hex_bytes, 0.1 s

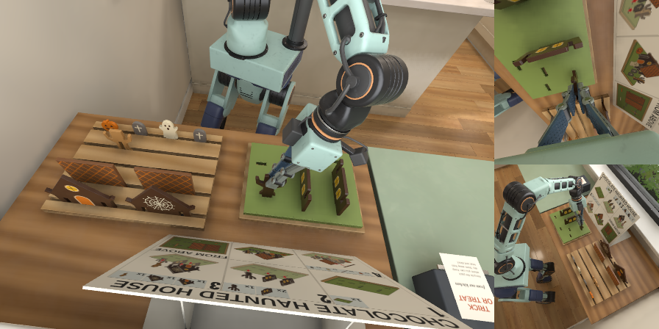R 90 460 293, -31 95 4, -10 1 -99, 7. Camera 545, 5 81 58, 100 -7 0

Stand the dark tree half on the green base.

80C80081E800800800FFF
